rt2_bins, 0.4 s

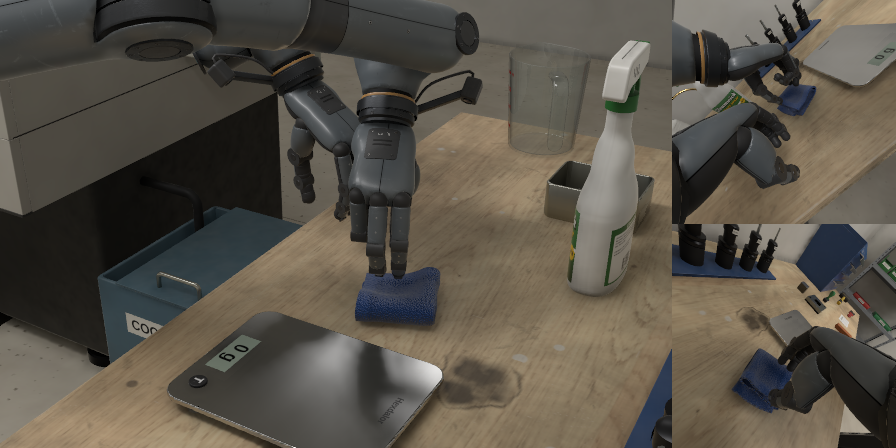R 582 -237 65, 1 0 -100, -42 -91 0, 40, tips 17 19 123, 26 75 125, 6 75 125, -13 40 67. L 540 -99 69, -3 3 -100, -62 79 4, 39, tips 17 -19 124, 26 -75 125, 6 -75 125, -15 -75 121. Camera 323 -1056 536, 21 87 -45, 97 -24 -1

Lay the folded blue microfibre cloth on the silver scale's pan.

0 125 123 133 128 128 130 168 128 129 128 128 128 128 128 127 128 128 128 128 128 128 128 128 128 128 150 128 128 128 128 128 128 128 128 128 128 128 128
